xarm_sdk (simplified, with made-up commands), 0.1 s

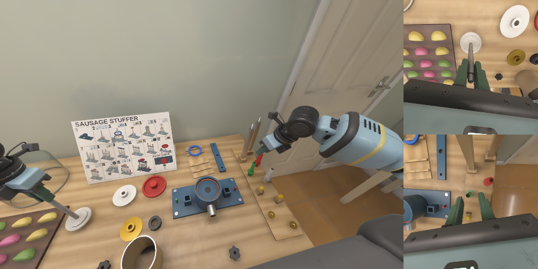R 507 -347 945, 35 9 -93, 26 -97 0, 30. L 464 409 951, 0 0 -100, -25 -97 0, 13. Base. Head -12 40. Camera 180 -17 1360, 75 -16 -64, -21 -98 0
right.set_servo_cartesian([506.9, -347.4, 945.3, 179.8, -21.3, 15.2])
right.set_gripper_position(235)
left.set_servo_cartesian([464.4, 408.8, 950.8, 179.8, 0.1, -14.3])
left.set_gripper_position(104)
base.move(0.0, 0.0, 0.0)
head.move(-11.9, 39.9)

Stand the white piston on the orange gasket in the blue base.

right.set_servo_cartesian([506.6, -347.7, 945.3, 179.8, -21.3, 15.2])
left.set_servo_cartesian([463.6, 395.6, 984.8, 179.9, 0.0, -14.3])
left.set_gripper_position(0)
base.move(-0.2, 0.2, 0.0)
head.move(-12.0, 39.9)
